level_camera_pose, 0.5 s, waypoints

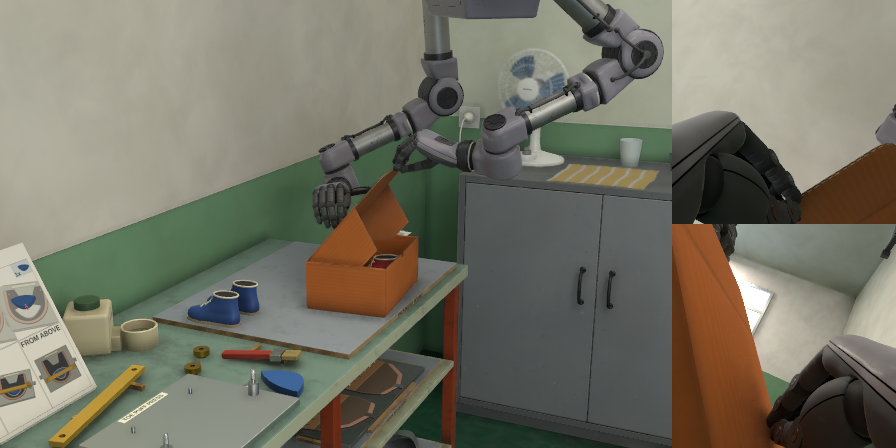R 3 516 1896, 2 64 -77, -25 -74 -62, 0, tips 14 46 123, 21 53 126, 5 52 126, -11 51 122, -29 52 110. L 139 376 1839, -68 62 39, 57 78 -24, 0, tips 15 -42 124, 21 -52 125, 5 -49 125, -11 -51 122, -29 -52 110. Base. Camera 686, 0 26 96, 100 1 0
R501629724502564423475426438000t500500500i500500500m500500500r500500500l500500500 L535594710432562539557578476000t500500500i500500500m500500500r500500500l500500500 B500500500

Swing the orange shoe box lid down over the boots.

R490644728505566425476428435000t502505498i500493498m500497498r500501500 L535595710432562539558578476000t501496499i500503499m500500501r500500499l500499500
